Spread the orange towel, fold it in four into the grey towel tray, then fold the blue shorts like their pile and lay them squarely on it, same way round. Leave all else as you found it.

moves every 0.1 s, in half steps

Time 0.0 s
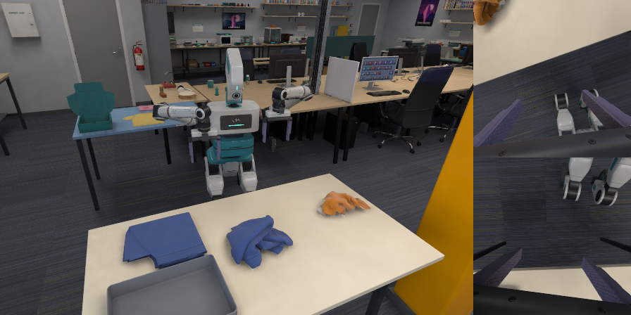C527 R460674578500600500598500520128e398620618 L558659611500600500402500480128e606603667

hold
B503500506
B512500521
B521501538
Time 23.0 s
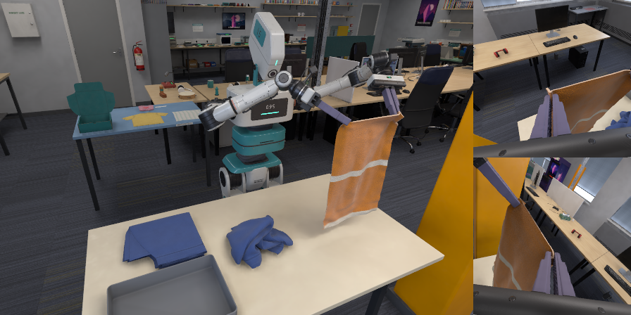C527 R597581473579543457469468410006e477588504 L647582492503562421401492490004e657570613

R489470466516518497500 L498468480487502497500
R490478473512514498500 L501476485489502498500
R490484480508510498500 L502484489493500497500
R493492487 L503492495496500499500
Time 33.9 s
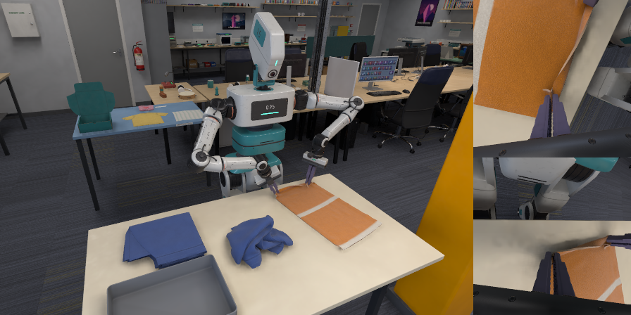C527 R556714563540586533588454513006e461640514 L604714587486599499418488556004e666611627

L489504527509508504500
R499500504 L489504527509508502500
R498502502 L490504522509506502500
R496502501 L493504518507504503500
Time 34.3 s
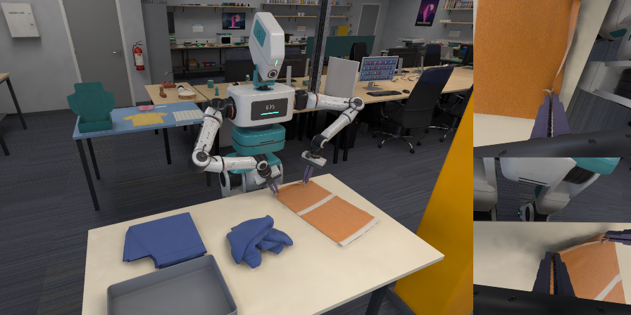C527 R556714563540586533588454513006e461641514 L602715591484599505421484559004e666612626

L497504515
hold
hold
R498502498
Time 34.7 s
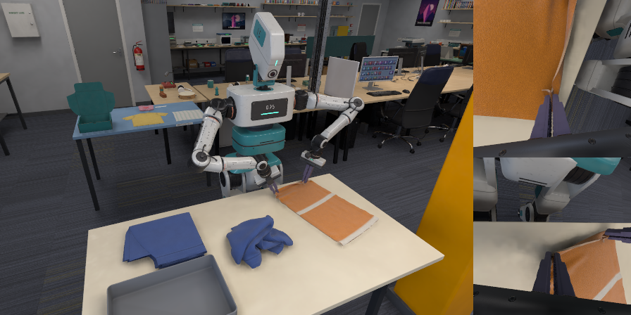C527 R556714564540586533588454513006e461641514 L601715593482598507422482559004e666612626

hold
R498500498500498500507 L501500504504500499513
R495498497 L503500505
R495498495500500500520 L505500505502502500530
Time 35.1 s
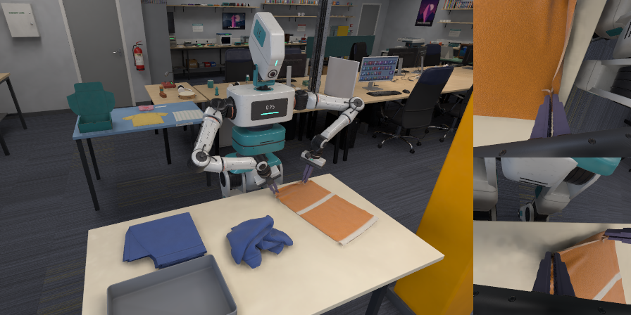C527 R556714563540585534587454514006e460640514 L601715593482598508421481559004e666612626

R495498495 L506500507
R493498495498502500500 L506500509
hold
hold
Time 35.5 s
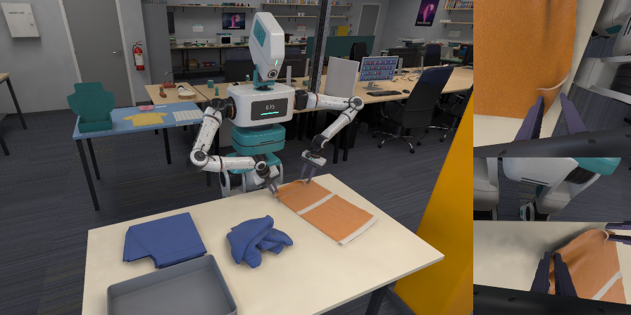C527 R555713563540585533587453513010e459640514 L602715594482598508422481560034e666611628

hold
hold
hold
hold
R493494497 L509498502500500502503
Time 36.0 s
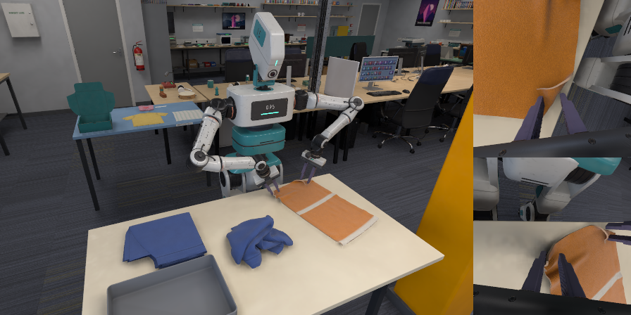C527 R555713563540585533588454513026e459640514 L602715594482598509422481560034e666611627

R487490495500500500508 L513496503500500502506
R484486493 L515494505
R486486493 L517492505498500500500
R487484495500500500510 L519490504498498500500e501472514
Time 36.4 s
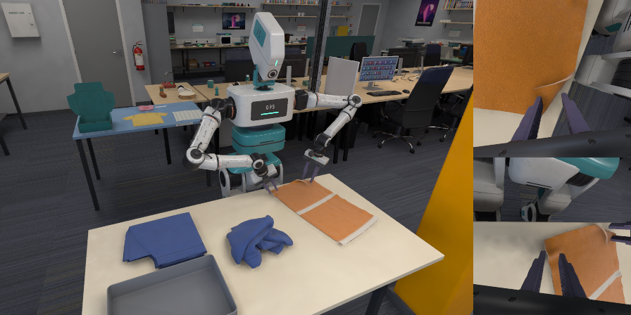C527 R551710561540585533588453513036e455637514 L606714596481598508422480560040e666610634

R488480492498504502500 L523484503500490500500e501466514
R492474489495508505500 L528478498502482498500e498478531
R496472489493510506500 L529476494502478498500e497490537
R497472486493510506504 L531474490502478498503e497494533
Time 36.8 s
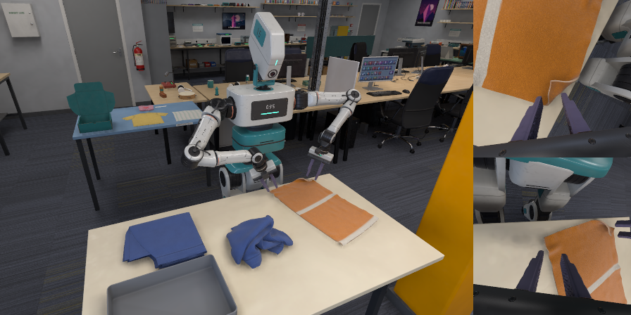C527 R550704559539588527590457510040e454635513 L612709595482598506414481548040e665604640

R500472480493508506500 L531474481502478498500e494500532
R501472477493508506500 L532472475502478498500e495504526
R503472477495510507500 L531470471504478497500e497502513
R507472476495510507503e509494492 L530468465504480497500e500502502
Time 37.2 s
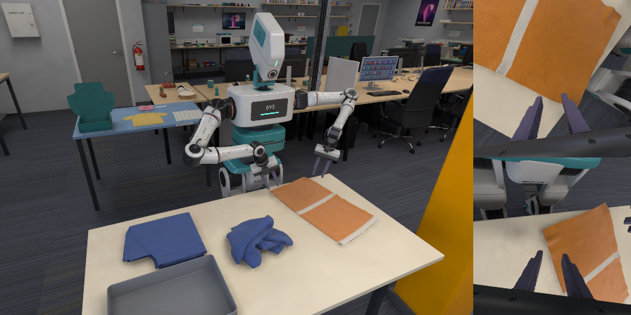C527 R550699554537590521592461506040e456631511 L618703590482598504408482535040e664605646

R507474476493508506500e518480488 L527470464502482498500
R508478478495506505500 L522474467502484498500
R507484482496504503500 L516480470500486498500
R505490487496504501500 L510486480500490500500
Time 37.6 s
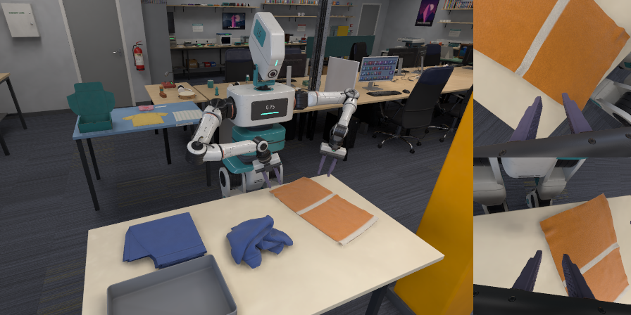C527 R552694549535592515593464502043e459628509 L623697582483599503404483522043e665604644

R501496494 L504492489
R500498498 L501498496
hold
hold
R505496495502504500500 L504496497500496498500
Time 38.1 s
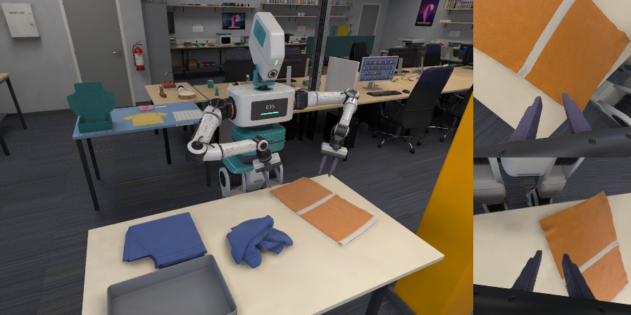C527 R552693549535593514593464502043e459627509 L624696581483598503404483521043e665604643

R510492488504508501500 L506492491502490498500
R514488481504512501500 L511486485502482498500
R520484476506514499500 L514484481502476498500
R525480472508518498500 L518480476501470496500
